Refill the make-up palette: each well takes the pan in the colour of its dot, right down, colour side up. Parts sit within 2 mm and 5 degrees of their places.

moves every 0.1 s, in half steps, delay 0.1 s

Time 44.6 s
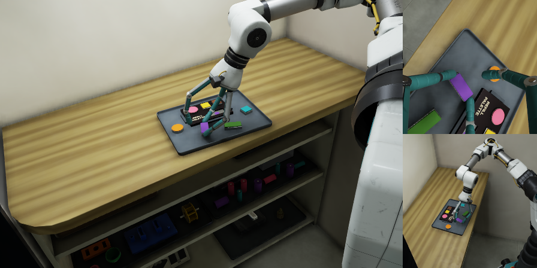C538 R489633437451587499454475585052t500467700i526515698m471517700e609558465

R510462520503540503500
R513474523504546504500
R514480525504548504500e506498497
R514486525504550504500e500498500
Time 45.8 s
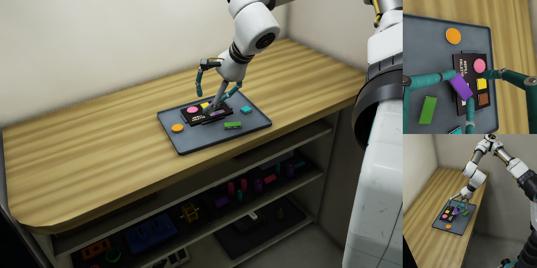C538 R496626452459583538525470592052t500467700i526515698m471517700e603548464

R513508526503548506500
R513510526503548506500
R512512522504544504500e457488501
R509514519503538503500
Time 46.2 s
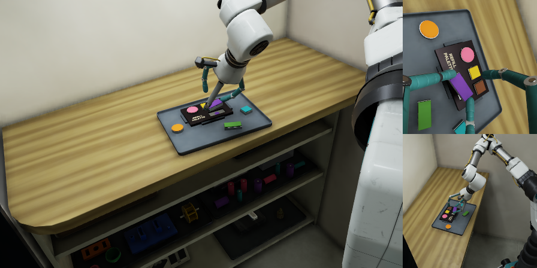C538 R499627458470581550553470579052t500467700i526515698m471517700e593541463

R506516513503530503500
R505516509501520501500
R504512504501512501500
R503508500
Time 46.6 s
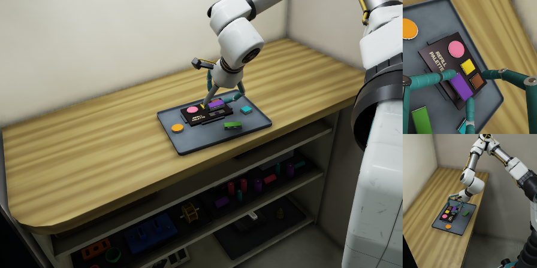C538 R500630461478580556566470569052t500467700i526515698m471517700e587541463

hold
hold
hold
R500502497
R500508497
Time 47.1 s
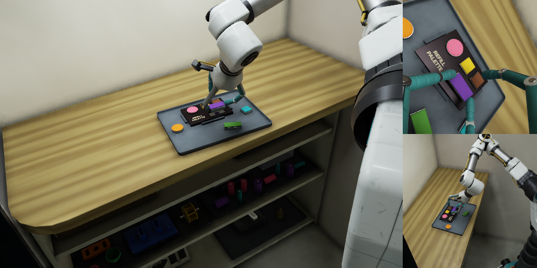C538 R500631461478580556567470568052t500467700i526515698m471517700e587541463

R500514497
R500514497
R502512496
R502510496
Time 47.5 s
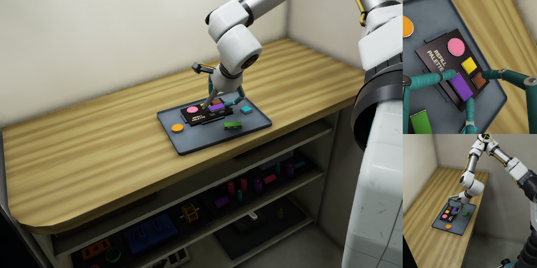C538 R500633462478580556567470568052t500467700i526515698m471517700e586541463

R502506496
R502504496
R502502496
R502504496
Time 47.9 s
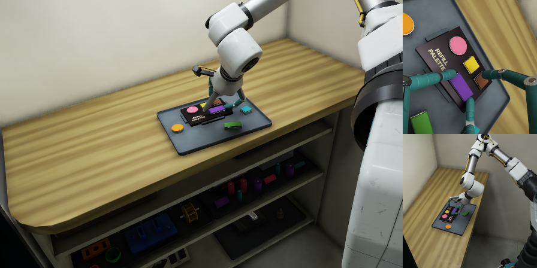C538 R500635461478580556567470568052t500467700i526515698m471517700e585542463

R502502496
hold
hold
Rt500502500m501498500
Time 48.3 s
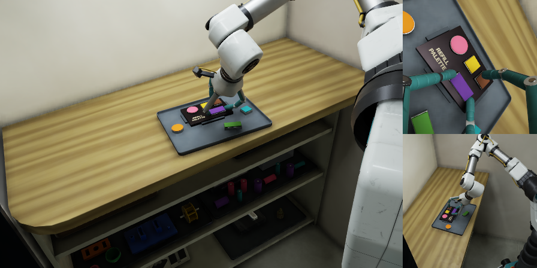C538 R500636461478580556567470568052t500467700i526515698m471518699e585542463

Rt500499500m500499500
Ri501501500m499500500
Rt500498500i502501500m498500500
Rt500497500i503502500m497501500
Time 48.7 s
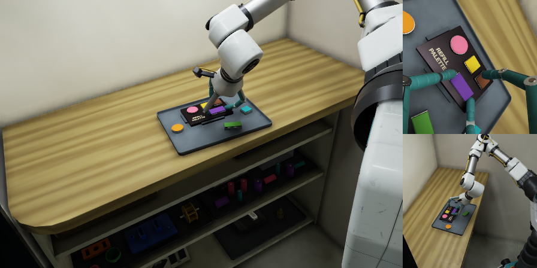C538 R501636461478580556567470568053t500466700i526515698m471518700e585542463

Rt500496500i503502500m497501500
Rt500495500m496502500
Rt500495500m496502500
Rt500495500i501500500m495501500
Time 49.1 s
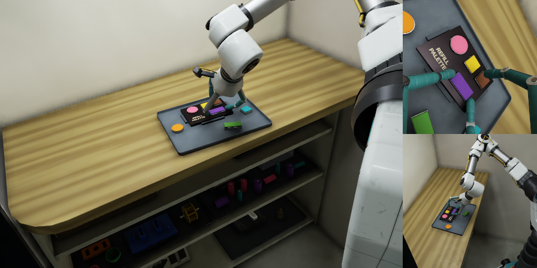C538 R501635461478580556567470568060t500463699i530517698m468520699e585542463

Rt500495501m496501500
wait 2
R500494497m497500501
R500484497
R502464493
R506444489t500500499i501501500m500499500
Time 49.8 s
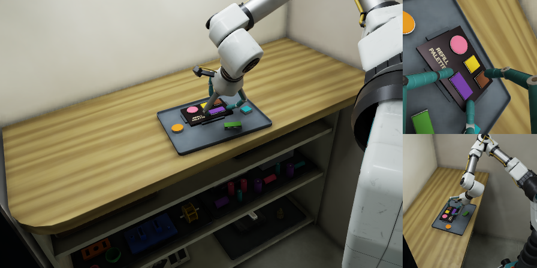C538 R501634461478580556567470568065t500459700i530517698m464521700e586541463

R518424478t500502500i502501501m502499500
R527410470t500498500i506504501m499501500e550490492
R537404458t500495500i508505501m496503500e556490493
R545408448
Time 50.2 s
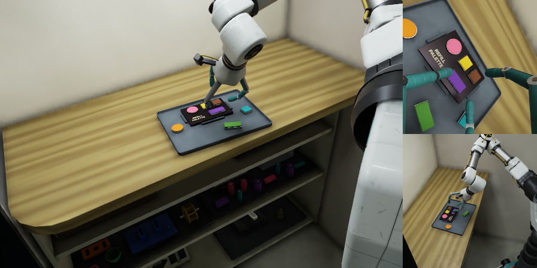C538 R503624459478580556567470568066t500460700i533519699m465520700e591539462

R545424448
R542440454
R531458463
R521472475
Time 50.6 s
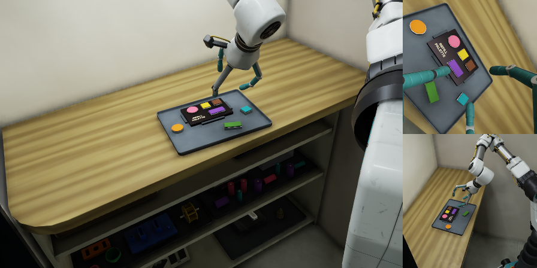C538 R510610450478580556567470568077t500455700i539522700m461523700e598535460

R512484484
hold
R502496496
hold
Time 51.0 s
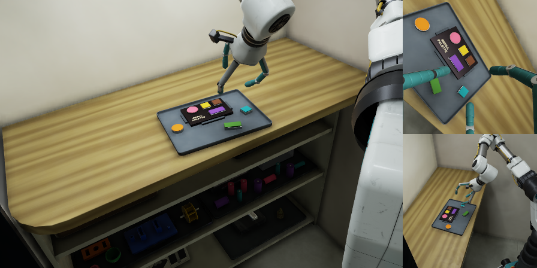C538 R513608448478580556567470568077t500455700i539522700m461523700e598534459

R500498497
hold
hold
hold
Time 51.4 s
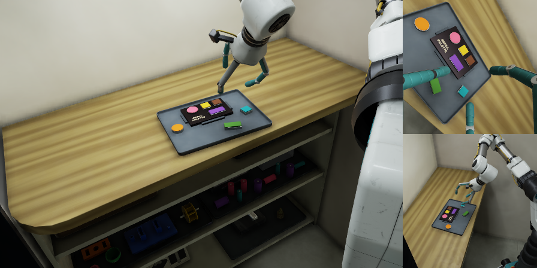C538 R513608448478580556567470568077t500455700i539522700m461523700e598534459

hold
hold
hold
hold
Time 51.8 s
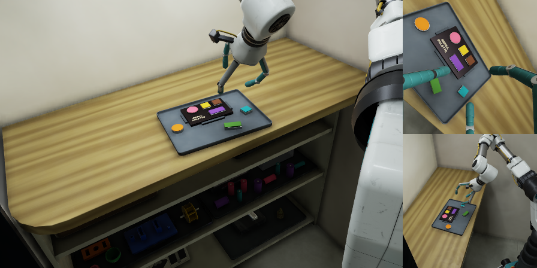C538 R513608448478580556567470568077t500455700i539522700m461523700e598534459

done
